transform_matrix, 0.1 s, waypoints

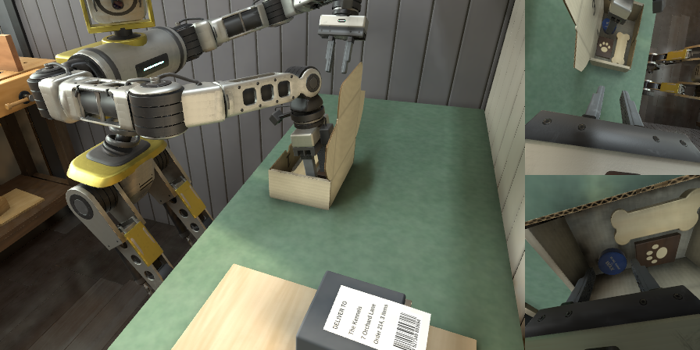R 541 -25 45, 21 0 -98, 0 100 0, 64. L 503 218 211, 0 -42 -91, -100 0 0, 29. Base. Camera 751 -729 492, -38 77 -52, 91 42 -4
right matrix: -0.978 -0.001 0.207 0.541 -0.001 1.000 0.002 -0.025 -0.207 0.001 -0.978 0.045; gripper: 0.064
left matrix: 0.001 -1.000 0.001 0.503 -0.906 -0.001 -0.422 0.218 0.422 -0.001 -0.906 0.211; gripper: 0.029
base: 0.000 0.000 0.000

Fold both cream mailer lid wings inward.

right matrix: -0.980 0.101 0.173 0.519 0.105 0.994 0.019 -0.027 -0.170 0.037 -0.985 0.092
left matrix: 0.007 -1.000 0.002 0.504 -0.907 -0.007 -0.422 0.218 0.422 0.001 -0.907 0.211
base: 0.000 0.000 -0.001
